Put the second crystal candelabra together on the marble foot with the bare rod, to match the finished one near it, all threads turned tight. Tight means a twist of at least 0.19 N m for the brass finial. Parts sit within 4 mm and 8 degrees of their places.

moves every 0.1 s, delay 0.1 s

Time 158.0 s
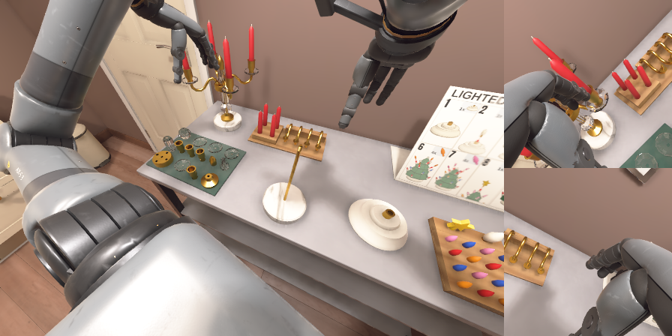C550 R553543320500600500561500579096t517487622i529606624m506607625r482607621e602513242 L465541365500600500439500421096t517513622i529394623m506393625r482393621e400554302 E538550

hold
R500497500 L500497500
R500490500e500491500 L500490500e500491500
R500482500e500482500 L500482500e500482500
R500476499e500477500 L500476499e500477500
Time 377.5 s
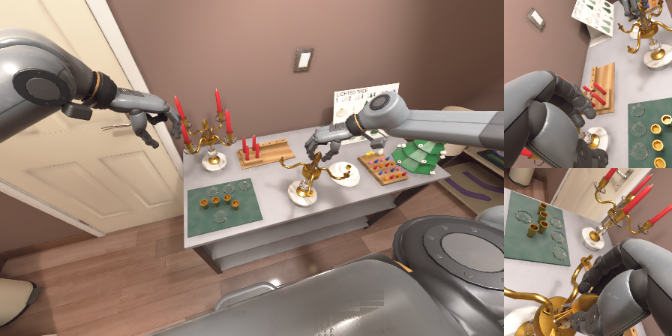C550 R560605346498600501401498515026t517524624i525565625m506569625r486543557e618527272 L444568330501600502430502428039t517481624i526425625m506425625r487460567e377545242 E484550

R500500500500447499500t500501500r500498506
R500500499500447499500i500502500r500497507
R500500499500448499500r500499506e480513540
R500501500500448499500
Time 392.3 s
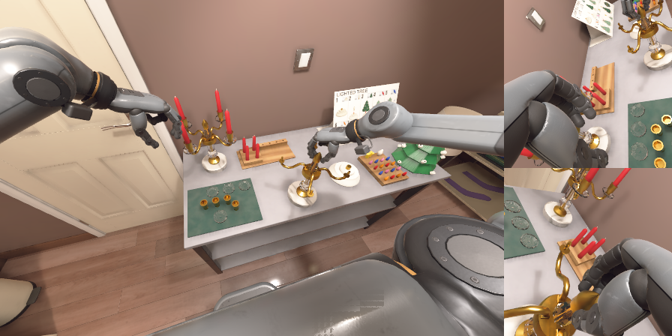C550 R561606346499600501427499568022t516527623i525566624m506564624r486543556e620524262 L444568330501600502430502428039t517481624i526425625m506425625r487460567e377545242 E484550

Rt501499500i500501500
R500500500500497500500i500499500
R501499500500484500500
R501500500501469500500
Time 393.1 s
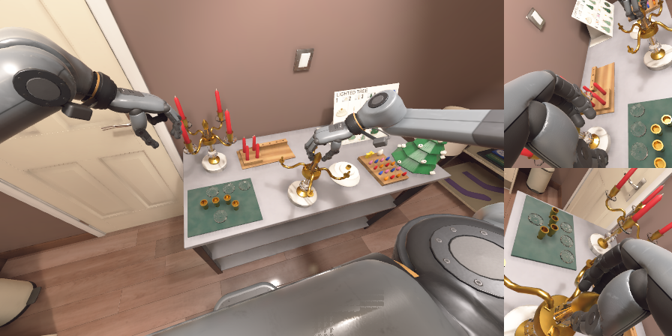C550 R561606346498600500400498504025t517525623i525567624m506567624r487542559e617529277 L444568330501600502430502428039t517481624i526425625m506425625r487460567e377545242 E484550

R500500500500448499500i500501500r500499505
R500499500501448498500r500499505
R500500500500448498500r500499504
R500500501500448499500
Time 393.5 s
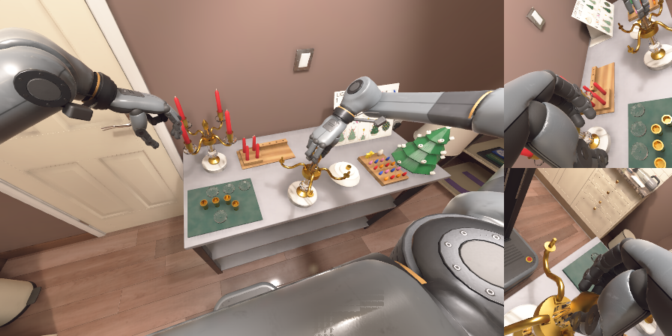C550 R561606346498600500427498432026t517525623i525568624m506567624r487540565e608532294 L444568330501600502430502428039t517481624i526425625m506425625r487460567e377545242 E484550

R500501501500447499500e474503530
R500501501500447498500
R500500500501448498500
R500500500501448498500
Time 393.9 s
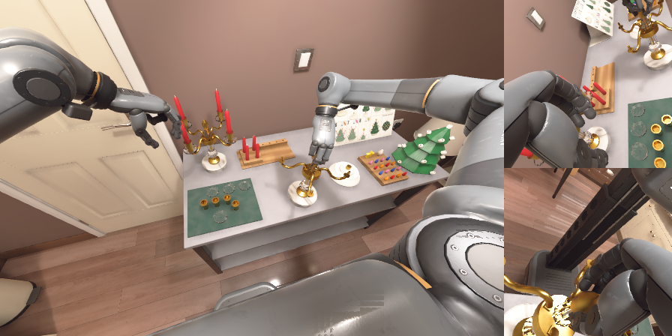C550 R561606347499600498497498400026t517525623i525568624m506567624r487540566e599533304 L444568330501600502430502428039t517481624i526425625m506425625r487460567e377545242 E484550

R500500500501447498500e487490508
R500500500501447498500
R500499500501448499500
R500499501501448499500
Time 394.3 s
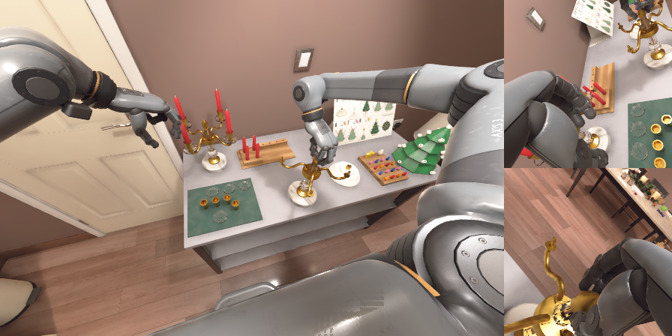C550 R561606347500600498569498428026t517525623i525568624m506567624r487540566e596528305 L444568330501600502430502428039t517481624i526425625m506425625r487460567e378545242 E484550

R500500501501448499500
R500500500501448499500e513488485
R500499500501448500500
R500500499501447500500
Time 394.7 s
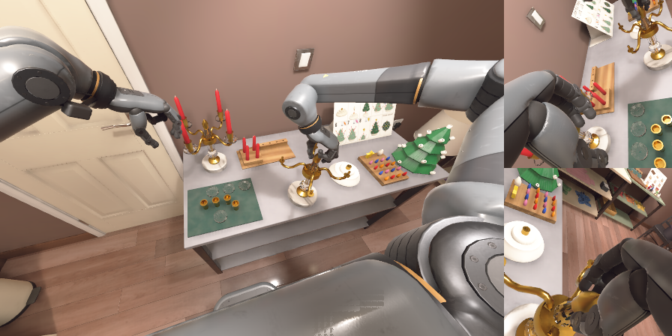C550 R561606347502600499600498498026t517525623i525568624m506567624r487540566e601524299 L444568330501600502430502428039t517481624i526425625m506425625r487460567e378545242 E484550

R500500499501448499500
R500499499501448499500
R500499500501452500500
R501500499500459500500
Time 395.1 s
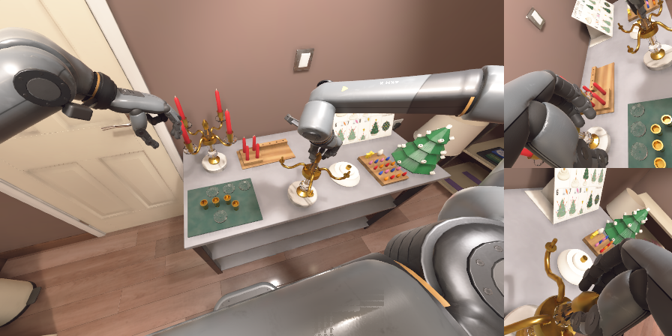C550 R560606347502600501572498569026t517525623i525568624m506567624r487540566e613524283 L444568330501600502430502428039t517481624i526425625m506425625r487460567e378545242 E484550

R501500499500476500500
R500500500500492501500
hold
hold
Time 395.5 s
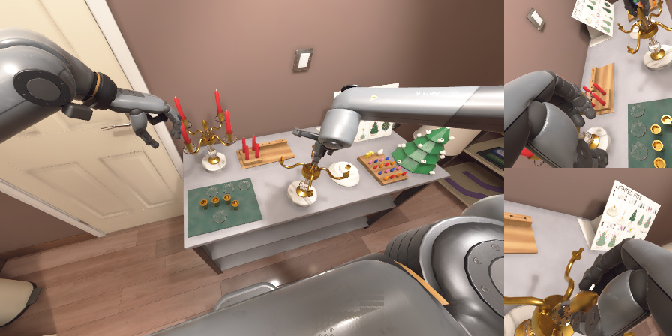C550 R560606347501600501548498588026t517525623i525568624m506567624r487540566e616525277 L444568330501600502430502428039t517481624i526425625m506425625r487460567e377545242 E484550

Rt500503500i500498500m500499500
Rt500505500i500496500m500496500
R501500500500501500500
R500500500500504500500t500499500i500496500m500496500
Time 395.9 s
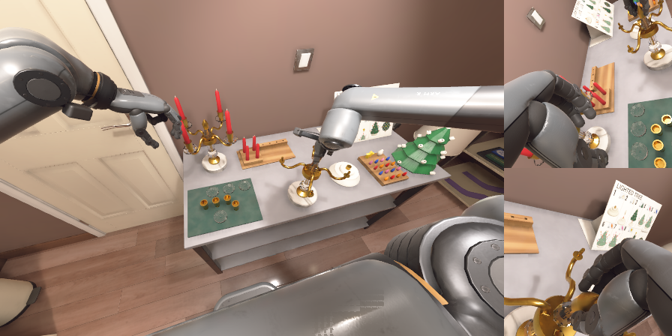C550 R560606347501600501549498587022t517527624i525566624m506565624r487540566e616525277 L444568330501600502430502428039t517481624i526425625m506425625r487460567e377545242 E484550

R500500501500517500500t500506499i500498500m500499500
R500500501500531500500t501520494i499492498m500493497r500501498e483495531
R499500501500542500500t503533487i499487495m500488494r500500497
R499500501500549500500t505534485i499485494m500486493
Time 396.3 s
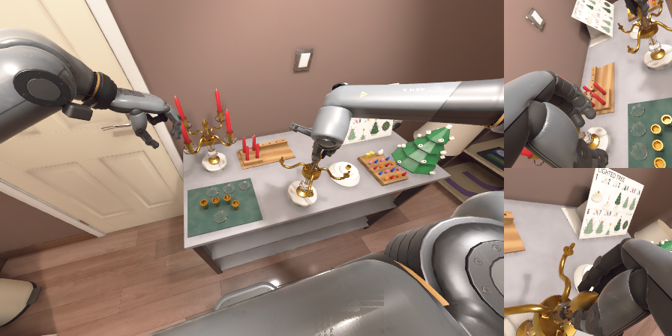C550 R560606347501600501574499567018t516529623i525564625m506563624r487540565e609523288 L444568330501600502430502428039t517481624i526425625m506425625r487460567e377545242 E484550

R500500501500552500500t506533486i499484494m500486494r500500497
R501499501500553500500r500500497
R501499501499553500500t506531487e478506525
R501500501499553500500t506529488i499485495m500487494r500500497
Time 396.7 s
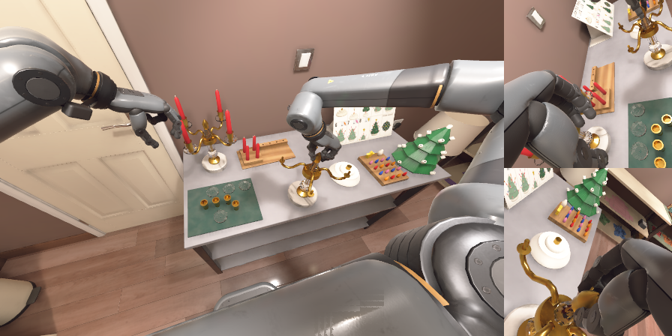C550 R561606347501600500600499495016t516531623i525564624m506563624r487540562e599525302 L444568330501600502430502428039t517481624i526425625m506425625r487460567e378545242 E484550

R501500500500553500500t505527490i499486496m500488495
R501499500500553500500t505525491i499487496m500489496r500501497
R501500500500553501500t504523492i499488496m500490496
R501500500500553501500t504521493m500491496r500501498e503508500
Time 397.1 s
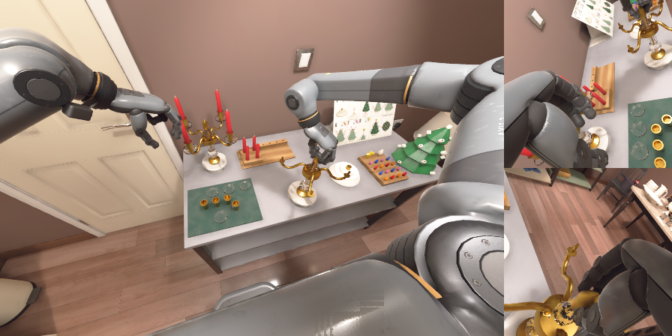C550 R561606347502600499567498426016t517531623i525564625m506563624r487541559e596531306 L444568330501600502430502428039t517481624i526425625m506425625r487460567e378545242 E484550

R501500499500553501500t504520494i499489497
R501500499500552501500t504519494i499490497m500492497r500501499
R501499499500553501500r500501499
R501500499500552501500r500501499
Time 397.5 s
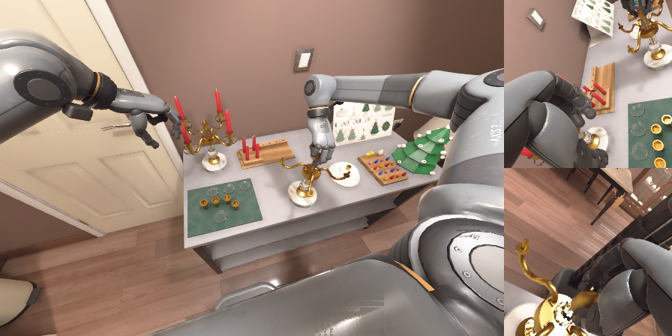C550 R561606347500600499494499400017t517530623i525564624m506562624r487542557e601533302 L444568330501600502430502428039t517481624i526425625m506425625r487460567e378545242 E484550

R500500499500553501500
R500499499500553501500
R500499499500553501500t503521493i499489497
R500500499500552501500
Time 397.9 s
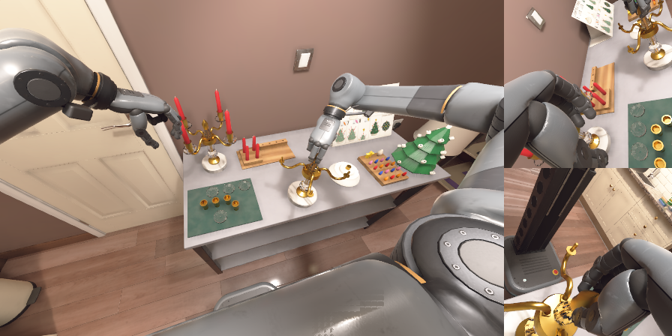C550 R561606347500600499425499434017t518530623i525564625m506562624r486543556e611532290 L444568330501600502430502428039t517481624i526425625m506425625r487460567e377545242 E484550

R500499499500553501500
R499499499501553501500
R499500499501552501500
R499500499501552501500t503520494
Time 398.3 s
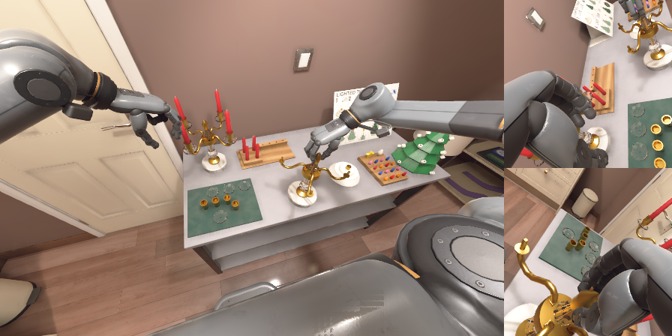C550 R561606347499600500400499507017t517530623i525564625m506562624r486543556e618528272 L444568330501600502430502428039t517481624i526425625m506425625r487460567e377545242 E484550

R499500499501548501500e507493465
R499500500501541501500
R498499500501526501500t503518494i499490496m500493497
Ri499491497
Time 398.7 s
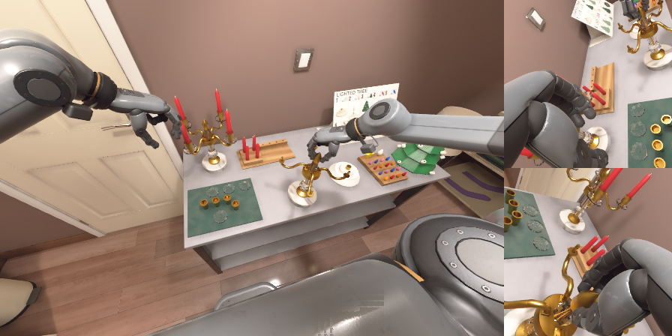C550 R561606347499600501426498567017t517530623i525564625m506562624r486543556e620525262 L444568330501600502430502428039t517481624i526425625m506425625r487460567e377545242 E484550

hold
Rt503520494i499490497
Rt502517495i499491498m500494498
Rt501507498i500497499m500498499
R499500500500499500500t500499500i500501500m500501500
Rt500499500m500501500
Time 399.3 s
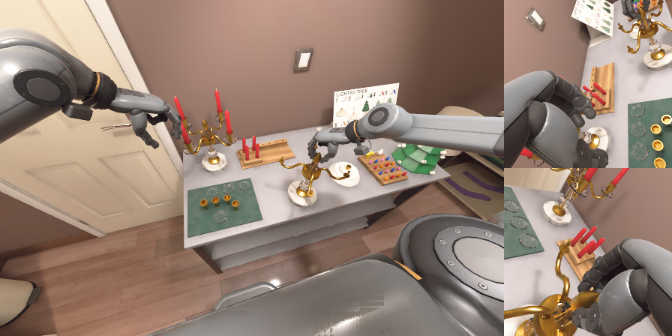C550 R561606346499600501428498569018t517529623i525564625m506563624r486543556e620525261 L444568330501600502430502428039t517481624i526425625m506425625r487460567e377545242 E484550

R499500500500497500500t500498500i500502500m500502500
R499499500501485500500t500498500i500502500m500502500
R500500500501471500500i500502500m500502500
R500501500500459500500
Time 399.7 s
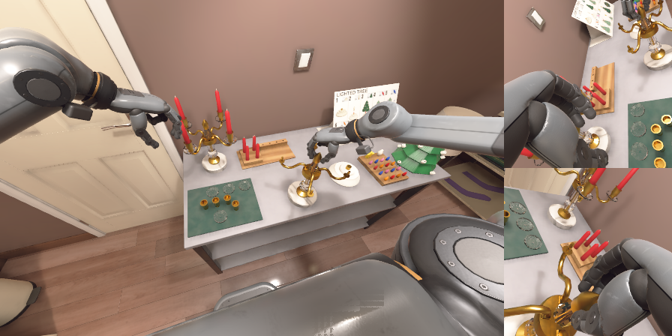C550 R561606346498600501418498557023t517526624i525567625m506565624r486543556e620526265 L444568330501600502430502428039t517481624i526425625m506425625r487460567e378545242 E484550

R500500501500451499500
R500500501500447499500m500501500r500499504
R500500501500447500500
R500500500500448500500m500501500
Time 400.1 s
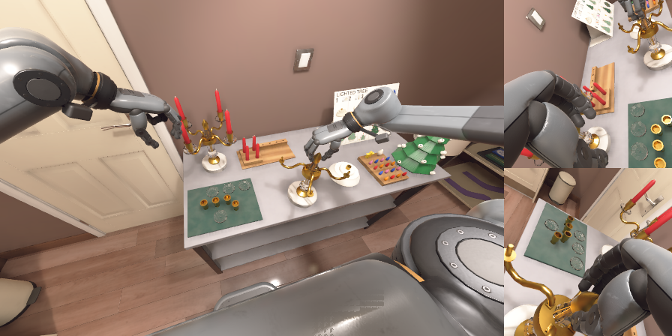C550 R561606346498600500401498487025t517526624i525567625m506566624r487542558e615530281 L444568330501600502430502428039t517481624i526425625m506425625r487460567e377545242 E484550

R500500500500448499500e478509541
R500500500500447499500
R500500500500447498500
R500501500501448498500e475501529
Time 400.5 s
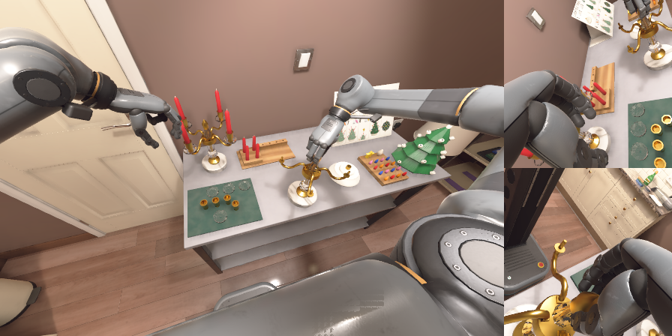C550 R561606346498600499439498421025t517526624i525567625m506567624r487542560e606533297 L444568330501600502430502428039t517481624i526425625m506425625r487460567e377545242 E484550

R500500500501447498500
R501500500500447498500
R501500500500447498500r500499502
R500500501501447499500
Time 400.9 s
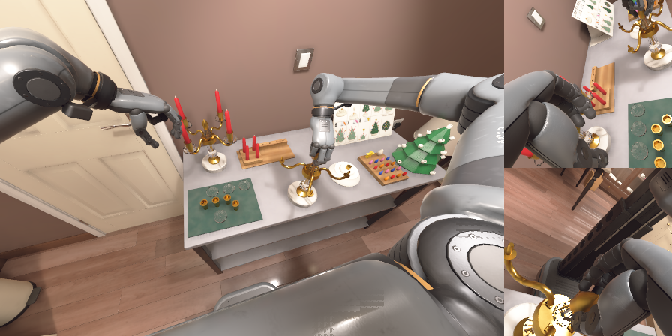C550 R561606347499600498514498401025t517526624i525567625m506567624r487542560e597532305 L444568330501600502430502428039t517481624i526425625m506425625r487460567e378545242 E484550

R500500501501447499500e491488504
R500500500501448498500m500501500r500500502
R500500500502448498500i500501500r500500503
R501500500502447499500r500500504
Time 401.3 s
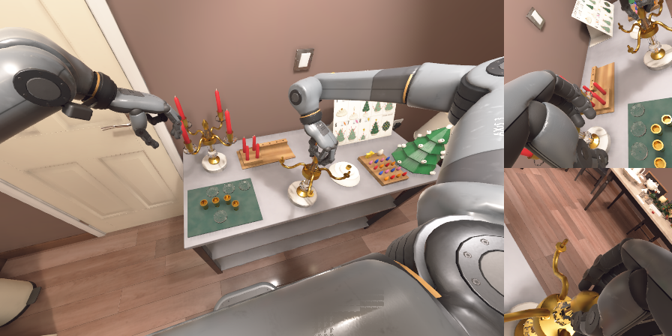C550 R561606347501600498580498440025t517526624i525567625m506567624r487541563e596528305 L444568330501600502430502428039t517481624i526425625m506425625r487460567e378545242 E484550

R501500500501447499500
R501499501501447499500
R500499501501448500500
R500499500500448500500
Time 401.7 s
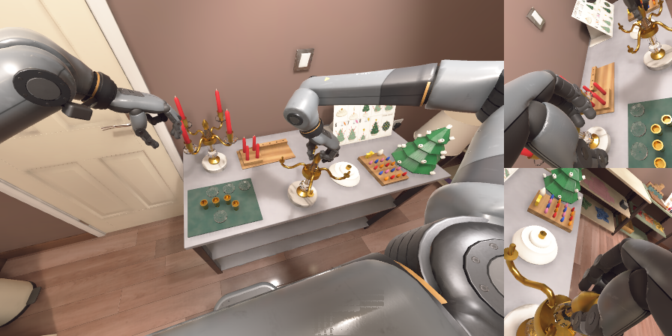C550 R561606347501600500599499516026t517526624i525568625m506568624r487541566e603524296 L444568330501600502430502428039t517481624i526425625m506425625r487460567e378545242 E484550

R500500499501448499500
R500500499501452500500
R500500499500458500500
R501499500501474500500
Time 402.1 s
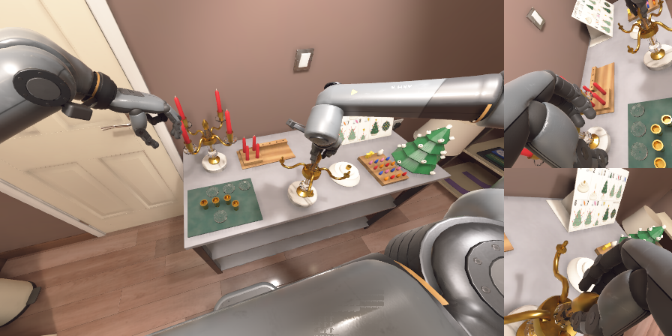C550 R561606347501600501562498579026t517526624i525568625m506568624r487541566e614525280 L444568330501600502430502428039t517481624i526425625m506425625r487460567e377545242 E484550

R500499500501490500500
R499500501
hold
hold
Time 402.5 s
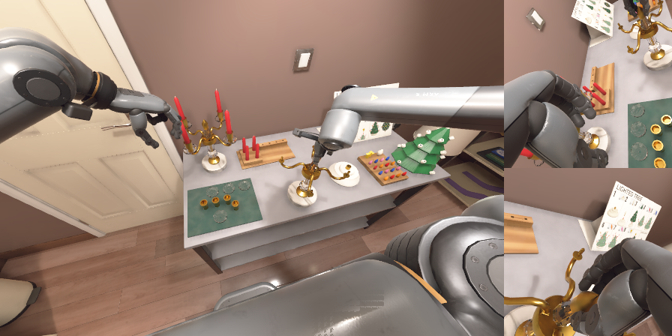C550 R561606347502600502548498588026t517525624i525568625m506568624r487541566e616525277 L444568330501600502430502428039t517481624i526425625m506425625r487460567e378545242 E484550

hold
R501500499500501501500i500495500m500496500
hold
R500500500500501500500i500495500m500496500
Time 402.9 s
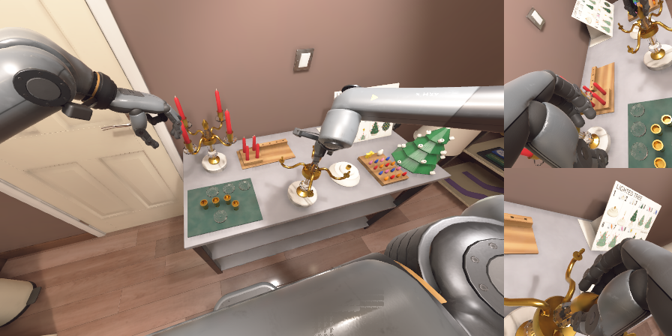C550 R561606347501600502549498587024t517525624i525566625m506566624r487541566e616525276 L444568330501600502430502428039t517481624i526425625m506425625r487460567e377545242 E484550

R500500500500504500500t500504500i500499500m500499500
R500500500500516500500t501517496i499493498m500494498r500500498
R500500500500530500500t502522494i499491497m500492497r500500497e482495532
R500501501499543500500t502518494m500494497
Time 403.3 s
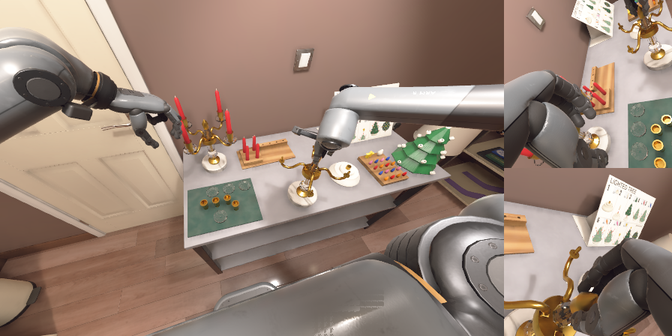C550 R561606347501600502563498578018t516528623i525564625m506563624r487541565e612524284 L444568330501600502430502428039t517481624i526425625m506425625r487460567e377545242 E484550

R500500502499550500500t503519494i499490497m500494497r500500497
R501500502500552500500t503521493i499489496m500493497r500500497
R501500501500553500500t504524492i499488496m500492497e474504531
R501500501500553500500t505526490i499487495m500490496r500500497
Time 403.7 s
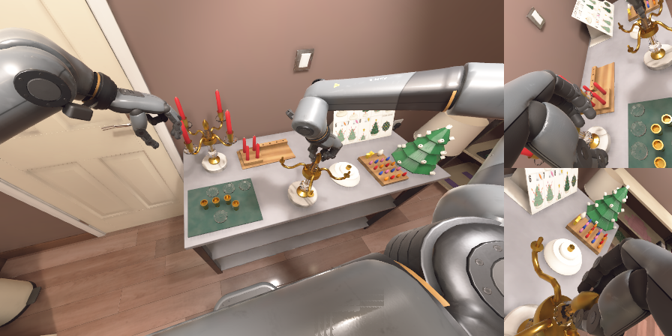C550 R561606347501600501599499516017t515529623i525563624m506562623r487541561e601525299 L444568330501600502430502428039t517481624i526425625m506425625r487460567e378545242 E484550

R501500501499553500500t506529489i499486495m500489495
R502500501499553501500t506528489r500501497
R502500500500553501500t506527490m500490495
R502500500500553500500t506526490i499487495r500501498e498509504
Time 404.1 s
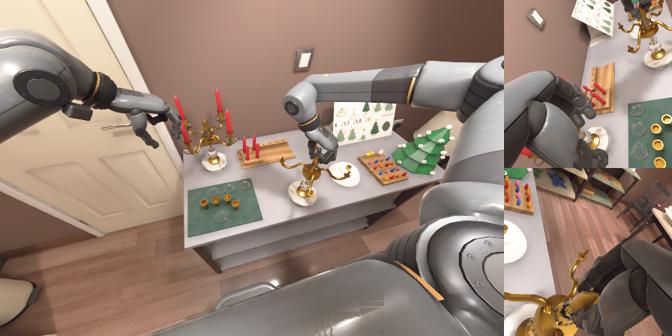C550 R561606347501600499580498440016t515530623i525563624m506562623r487541558e596529305 L444568330501600502430502428039t517481624i526425625m506425625r487460567e378545242 E484550

R502500500499553501500t505524491m500491496r500501499
R502499500500553501500t505523492i499488496m500492497r500501499
R503499499500553501500
R502500499500553501500
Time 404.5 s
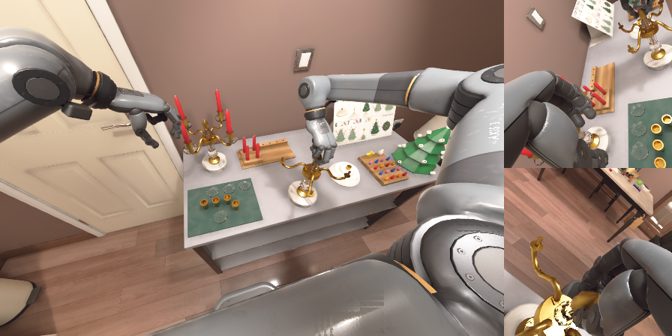C550 R561606347501600498514498401017t516530623i525563624m506562623r486543557e599533304 L444568330501600502430502428039t517481624i526425625m506425625r487460567e378545241 E484550

R502500498500553501500e521500480
R502499498500553501500t505522492i499488496
R502499498500553501500
R501499498500553501500t505522493
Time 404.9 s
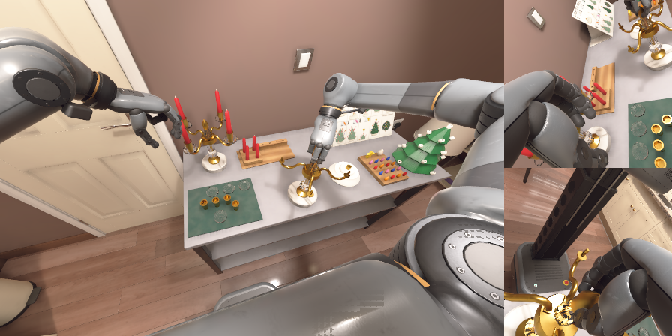C550 R561606346500600498439499420017t516530623i525563624m506562623r486543557e608533293 L444568330501600502430502428039t517481624i526425625m506425625r487460567e378545241 E484550

R501499498500553501500
R501499498500554501500
R501499498501554501500
R500500498501553501500
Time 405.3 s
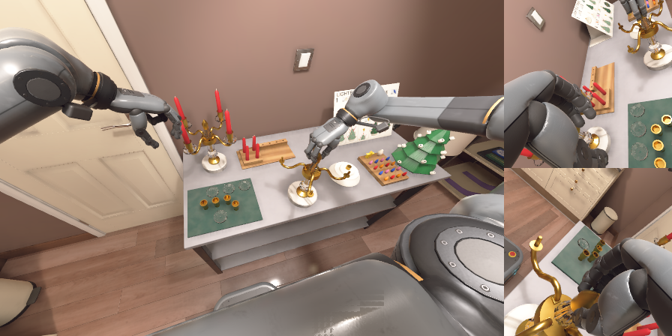C550 R561606346499600499401499488017t517530623i525564624m506562624r486543557e617529276 L444568330501600502430502428039t517481624i526425625m506425625r487460567e377545242 E484550

R500500498500552501500
R500500499500548501500
R500499499501542501500e504495473
R499499499501525501500
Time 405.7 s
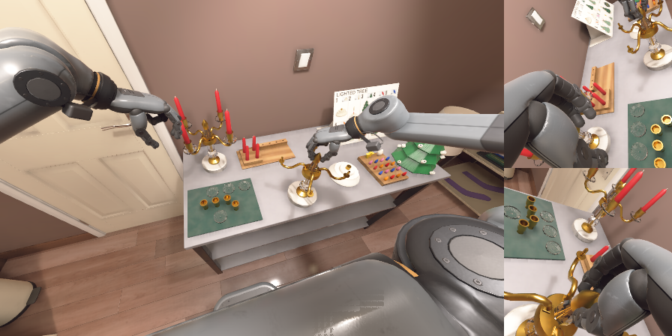C550 R561606347499600500418499558017t517530623i525564624m506562624r486543557e620525263 L444568330501600502430502428039t517481624i526425625m506425625r487460567e377545242 E484550

R499499500
hold
hold
hold
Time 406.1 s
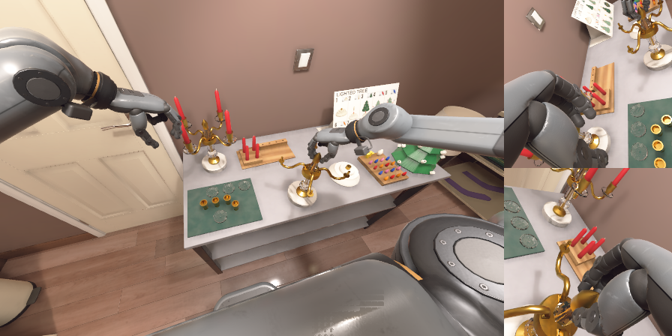C550 R561606346498600501428498569017t517530623i525564624m506562624r486543557e620525261 L444568330501600502430502428039t517481624i526425625m506425625r487460567e377545242 E484550

hold
Rt502511497i499493498m500496498
Rt500499500i500499500m500499500
R499500499500499499500i500501500m500501500
Rt500499500i500502500m500502500
R500500499500499500500t500499500i500503500m500503500
Rt500499500
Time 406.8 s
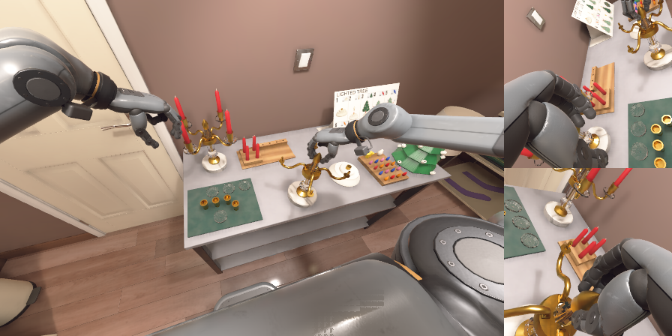C550 R561606346499600501427498568022t517527623i525566625m506564624r486543557e620525261 L444568330501600502430502428039t517481624i526425625m506425625r487460567e377545242 E484550

R500499500500499500500t501499500i500501500m500502500
R500500500500496500500m500501500
R500500501500484500500t500499500m500501500r500499503
R501500501500471500500m500501500r500499505
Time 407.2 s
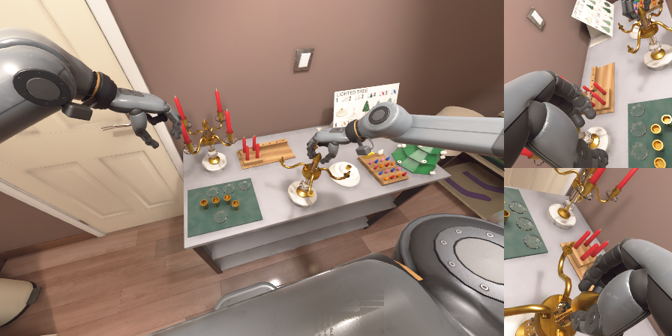C550 R561606346499600501420498560024t518526623i525567625m506566624r486542557e620526263 L444568330501600502430502428039t517481624i526425625m506425625r487460567e378545242 E484550

R501500501500459500500i500501500r500499505
R500500500500452500500m500501500r500499505
R500500501501449500500m500501501r500499505
R500500501501449500500r500499504
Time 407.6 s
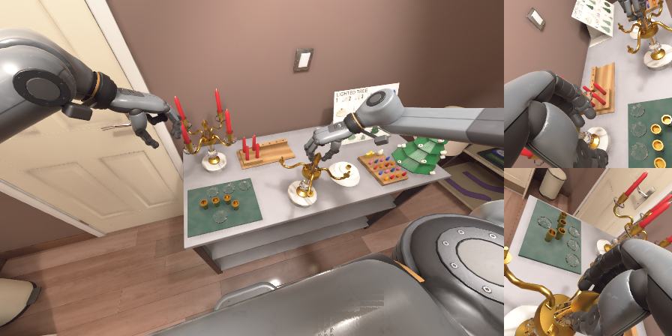C550 R561606346498600500400498496026t517526623i525568625m506567624r487541564e617529276 L444568330501600502430502428039t517481624i526425625m506425625r487460567e377545242 E484550

R500500500500448499500
R500500500500448499500r500500501e477507542
R500500501500449499500r500500501
R500500501500448498500
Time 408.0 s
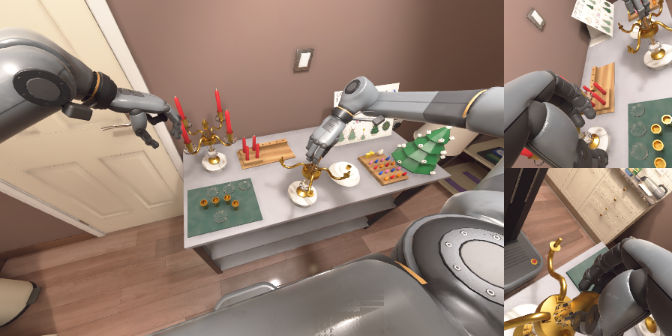C550 R561606347497600499431497427026t517526623i525568625m506568625r487540566e608532293 L444568330501600502430502428039t517481624i526425625m506425625r487460567e377545242 E484550

R500501500500448498500
R500500500501448498500
R500500500501448498500
R500500500501449498500e482495515
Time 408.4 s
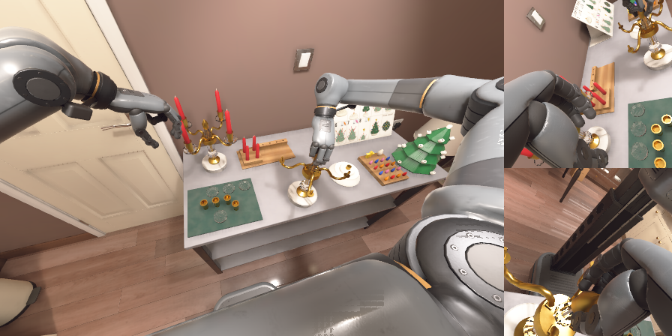C550 R561606347499600498503498400026t517526623i525568625m506568625r487540567e599533303 L444568330501600502430502428039t517481624i526425625m506425625r487460567e378545242 E484550

R499500501501449499500
R500500501501448499500
R500500500501448498500
R500499500501449498500e500487496
